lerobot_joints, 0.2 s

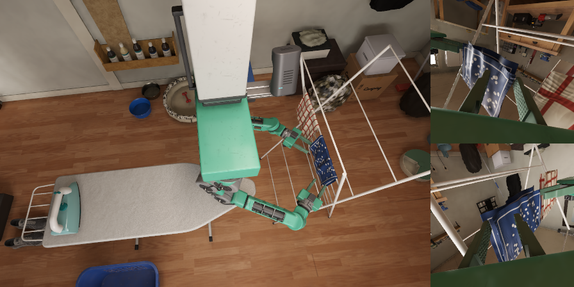R joints 27 -31 38 79 116 -86 -68, 483 -224 916, 70 71 0, -71 70 0, 46. L joints -17 -22 13 100 95 -33 -79, 485 -30 922, 71 -71 0, 71 71 0, 47. Torso joints 605. Base. Camera -41 -525 2108, 0 45 -89, 99 -10 -4
{"right_j1.pos": 27.0, "right_j2.pos": -30.6, "right_j3.pos": 38.4, "right_j4.pos": 79.4, "right_j5.pos": 115.8, "right_j6.pos": -85.8, "right_j7.pos": -67.9, "right_grip.pos": 45, "left_j1.pos": -16.9, "left_j2.pos": -22.1, "left_j3.pos": 13.1, "left_j4.pos": 100.3, "left_j5.pos": 95.4, "left_j6.pos": -32.6, "left_j7.pos": -78.7, "left_grip.pos": 45, "t1.pos": 604.9, "forward.pos": 0.0, "left.pos": 0.0, "turn_left.pos": 0.0}

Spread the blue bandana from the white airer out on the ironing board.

{"right_j1.pos": 25.7, "right_j2.pos": -31.1, "right_j3.pos": 38.3, "right_j4.pos": 79.9, "right_j5.pos": 115.2, "right_j6.pos": -84.1, "right_j7.pos": -68.6, "right_grip.pos": 45, "left_j1.pos": -18.9, "left_j2.pos": -21.2, "left_j3.pos": 13.2, "left_j4.pos": 99.4, "left_j5.pos": 94.2, "left_j6.pos": -30.2, "left_j7.pos": -78.7, "left_grip.pos": 45, "t1.pos": 604.9, "forward.pos": 0.0, "left.pos": 0.0, "turn_left.pos": 0.0}
